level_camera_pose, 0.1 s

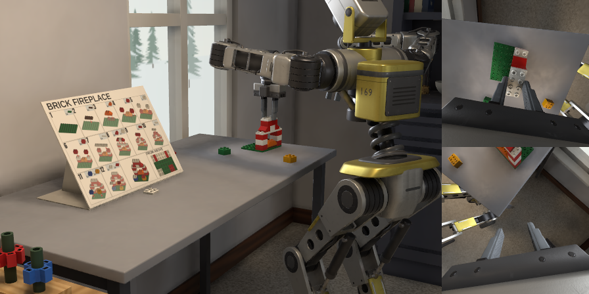R 423 296 2171, -22 97 -9, -37 0 93, 50. L 177 356 2090, 0 100 0, 79 0 -62, 31. Base. Camera 479, 0 22 98, 100 0 0
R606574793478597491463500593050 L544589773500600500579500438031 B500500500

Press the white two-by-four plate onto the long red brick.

L544589773500600500579500438050
